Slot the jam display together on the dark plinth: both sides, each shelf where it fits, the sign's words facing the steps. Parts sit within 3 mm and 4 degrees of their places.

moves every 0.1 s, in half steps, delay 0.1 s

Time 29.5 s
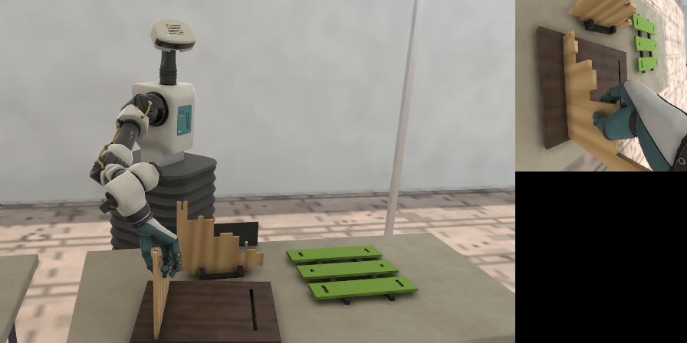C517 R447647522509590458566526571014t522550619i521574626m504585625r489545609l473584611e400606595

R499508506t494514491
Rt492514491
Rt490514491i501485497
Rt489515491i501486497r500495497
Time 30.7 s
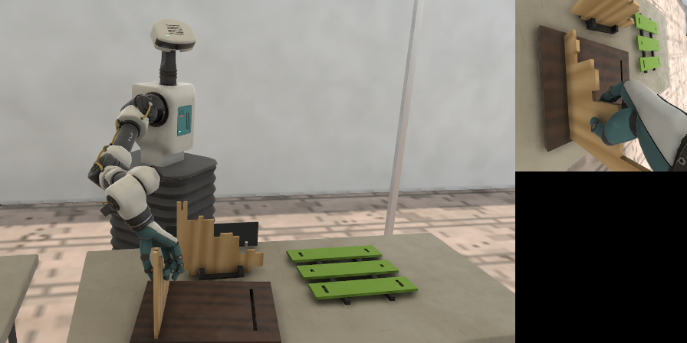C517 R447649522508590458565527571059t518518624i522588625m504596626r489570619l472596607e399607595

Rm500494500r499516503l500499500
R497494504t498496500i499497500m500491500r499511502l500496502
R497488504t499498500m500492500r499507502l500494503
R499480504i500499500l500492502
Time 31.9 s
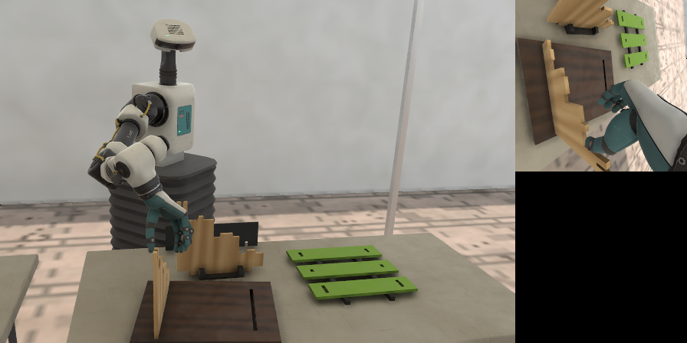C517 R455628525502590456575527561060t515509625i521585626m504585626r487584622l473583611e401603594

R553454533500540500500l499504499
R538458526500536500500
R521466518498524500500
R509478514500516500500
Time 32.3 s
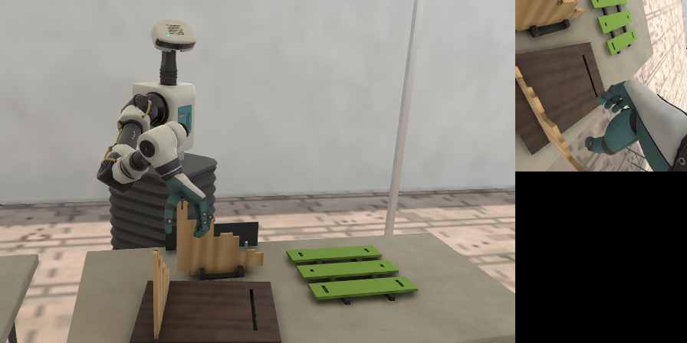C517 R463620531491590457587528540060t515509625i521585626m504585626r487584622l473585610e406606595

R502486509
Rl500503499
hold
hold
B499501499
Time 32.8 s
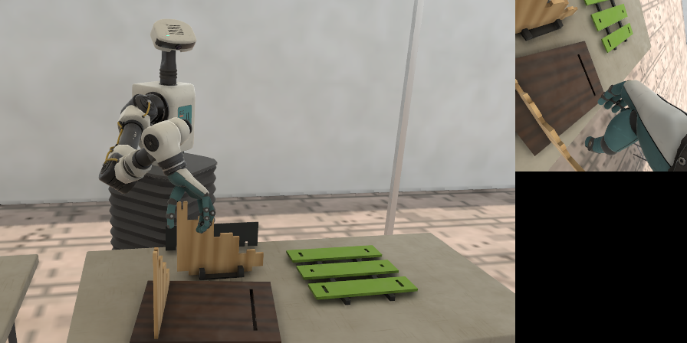C517 R463619531490590458588528538060t515509625i521585626m504585626r487584622l473586610e407606595

R499496504l499502499 B494507496
B486516492
B477525487
B470533483
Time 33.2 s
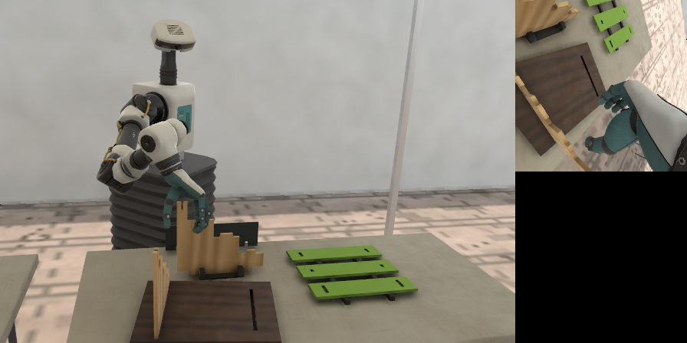C517 R456619539489590458589528536060t515509625i521585626m504585626r487584622l473584611e402606603

R496492511l499503499 B465540480
B463543478
B462544477
B462544477
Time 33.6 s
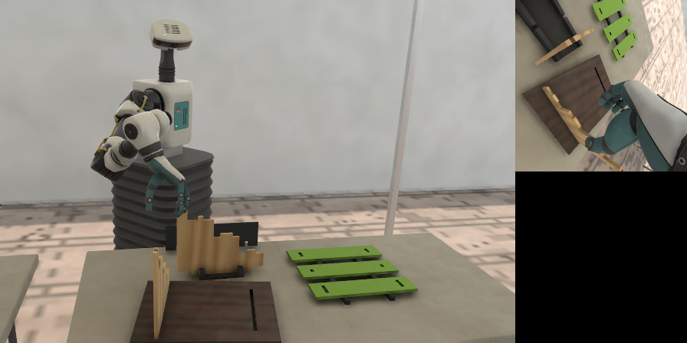C517 R441618560487590458591528530060t515509625i521585626m504585626r487584622l473584611e391606628

B464541479
B469535482
B475528486
B483520490
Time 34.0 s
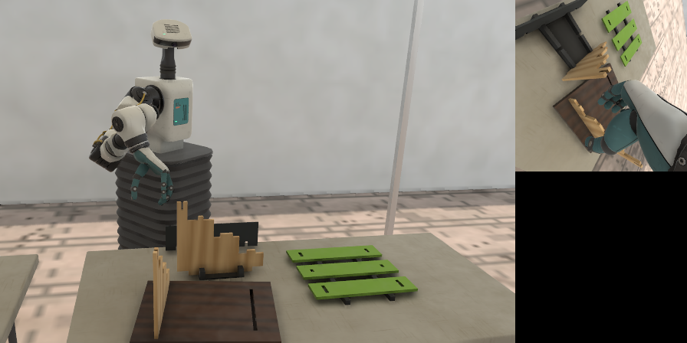C517 R428618580485590459593527525060t515509625i521585626m504585626r487584622l473584611e382606650

B491510494
hold
hold
hold
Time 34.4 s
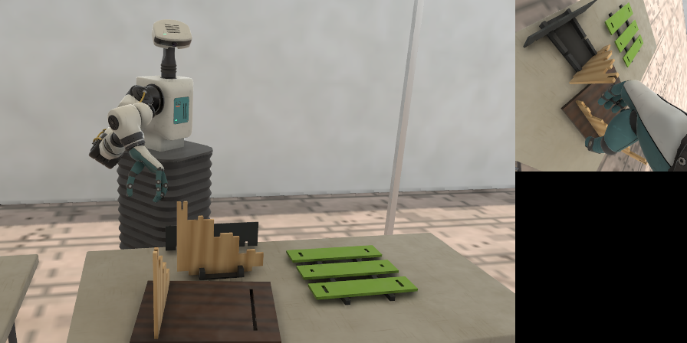C517 R426620581484590460593527525060t515509625i521585626m504585626r487584622l473584611e381606653

hold
hold
hold
hold
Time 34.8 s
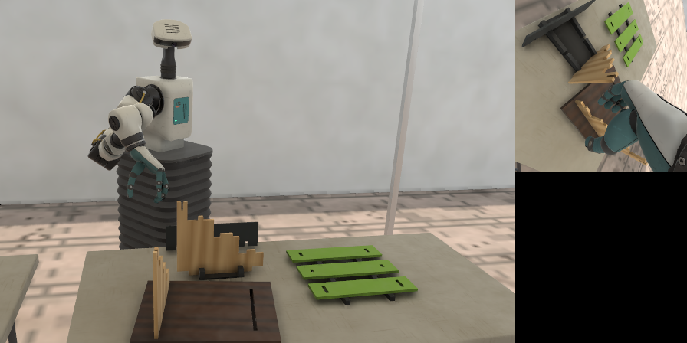C517 R426619582484590459593528524060t515509625i521585626m504585626r487584622l473584611e380606653

hold
hold
hold
R511490506500504500500
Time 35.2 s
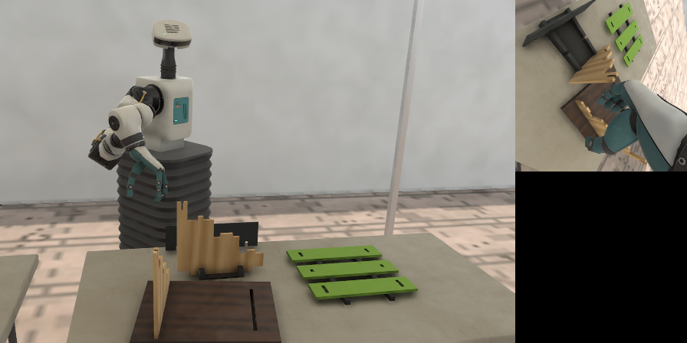C517 R426619582484590460593528524060t515509625i521585626m504585626r487584622l473584611e380606653

R522482510498510500500
R546472515498520500500
R562464516498530500500
R580462520498540498500
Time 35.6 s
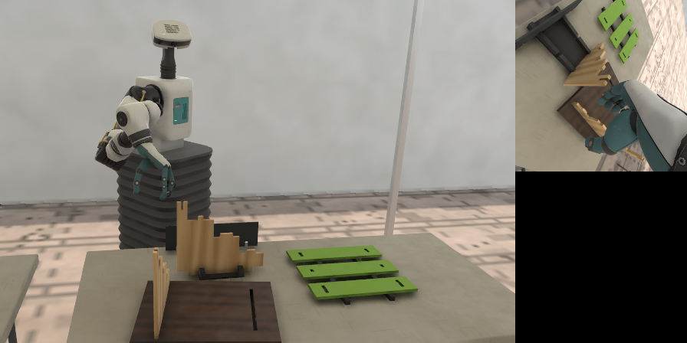C517 R434614584479590461596527512060t515509625i521585626m504585626r487584622l473584611e391608654

R583468522498546500500
R583484524500548500500
R579498526500550502500
R570514526500550502500
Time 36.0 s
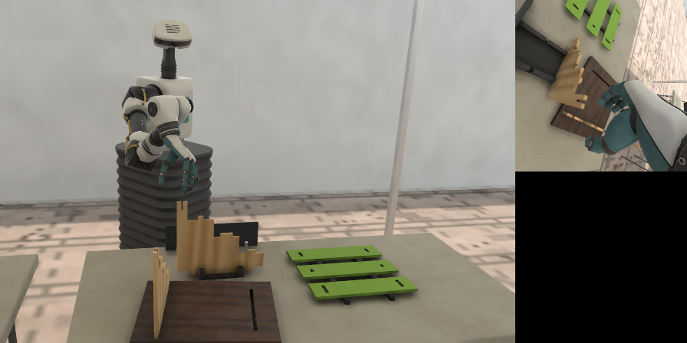C517 R451611588468590471594527479060t515509625i521585626m504585626r487584622l473584611e414609659

R564528525498548502500
R559546524499546504500
R554558525499546504500
R545560521499540504500
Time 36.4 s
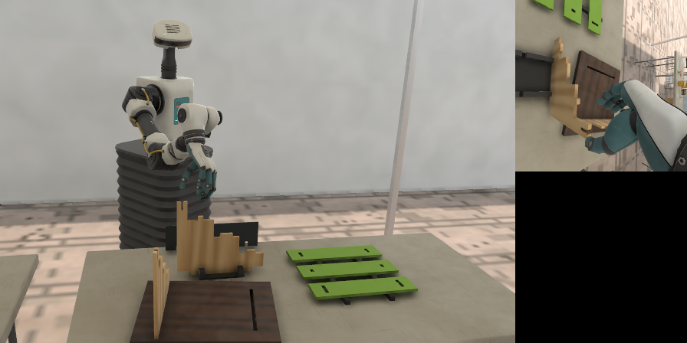C517 R464622594457589485579529446060t515509625i521585626m504585626r487584622l473584611e429612667

R531552516499530504500
R516536511500516502500
R505520507498506500500
R501508504
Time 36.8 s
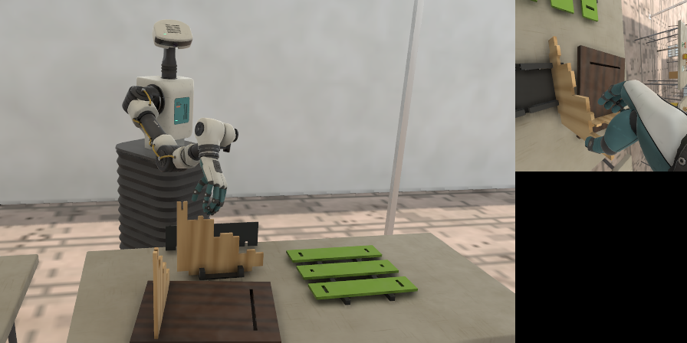C517 R468629595455588490572530438060t515509625i521585626m504585626r487584622l473584611e432615672

hold
hold
hold
R500506502
R499520504
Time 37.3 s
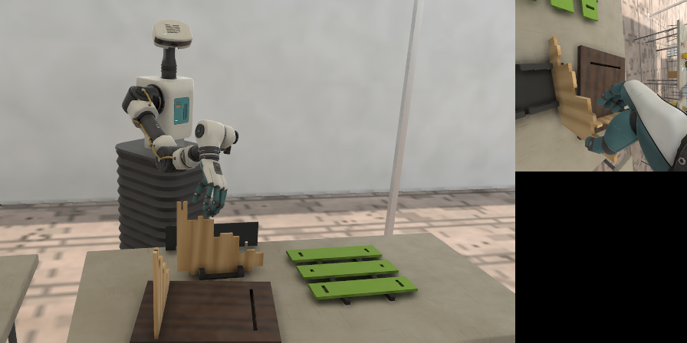C517 R468631595455589489572529438060t515509625i521585626m504585626r487584622l473584611e432615672

R499544504502500502500
R501560504
R501564504
R501554504
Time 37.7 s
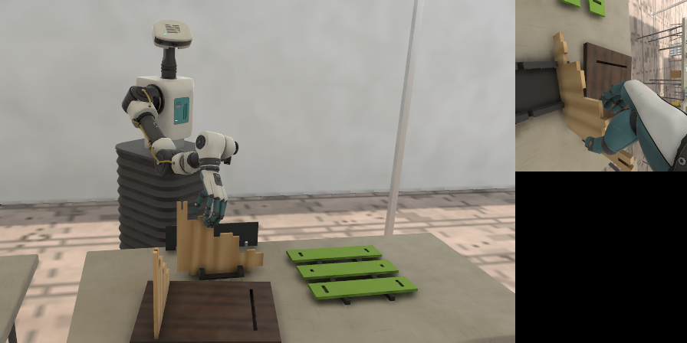C517 R468643596454588490572531438060t515509625i521585626m504585626r487584622l473584611e430620674

R500534502
R500516502
hold
hold
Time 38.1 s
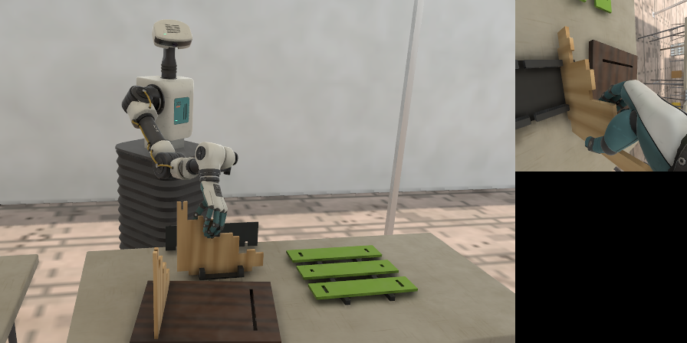C517 R468647596454588490572531438060t515509625i521585626m504585626r487584622l473584611e429622675

hold
Rt500507500i500493500r500493500
Rt500522500i501488501r499488501
Rt500530498i501483499r499482497
Rt502535493i501483498r500483496
